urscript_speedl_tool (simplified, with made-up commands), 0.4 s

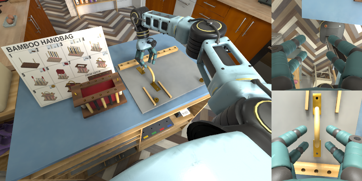R 64 442 508, 20 93 -31, -84 0 -54, 34, tips 18 -25 131, 19 25 131, -19 25 131, -19 -25 131. L -388 190 33, 0 100 0, 86 0 51, 40, tips 19 28 131, 19 -28 131, -19 -28 131, -19 28 131. Base. Head -31 54. Camera 560, 0 81 59, 100 0 0

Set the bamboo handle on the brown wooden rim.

right: speedl(in_tool([-0.002, 0.003, 0.001, 0.00, 0.00, 0.00]), a=5)
right: rq_move(177)
right: set_thumb([0.000, 0.000, 0.000])
right: set_index([0.000, 0.000, 0.000])
right: set_middle([0.000, 0.000, 0.000])
right: set_ring([0.000, 0.000, 0.000])
left: speedl(in_tool([0.000, 0.000, 0.000, 0.00, 0.00, 0.00]), a=5)
left: rq_move(163)
left: set_thumb([0.000, 0.000, 0.000])
left: set_index([0.000, 0.000, 0.000])
left: set_middle([0.000, 0.000, 0.000])
left: set_ring([0.000, 0.000, 0.000])
set_base([0.000, 0.000, 0.000])
set_head([0.00, 0.00])
